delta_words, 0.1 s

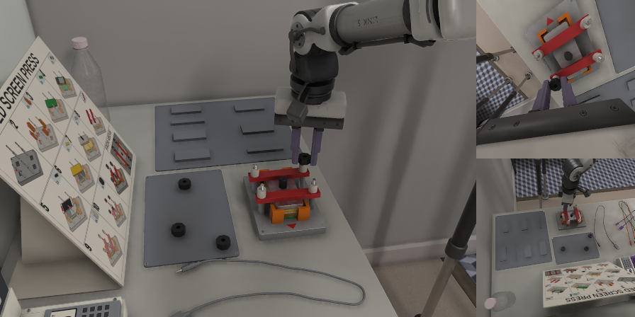R 117 436 634, 0 100 0, -99 0 15, 21. Base. Camera 1268, 0 57 82, 100 0 0

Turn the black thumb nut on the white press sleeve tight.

R right 0 cw 28 close 10 B500500500
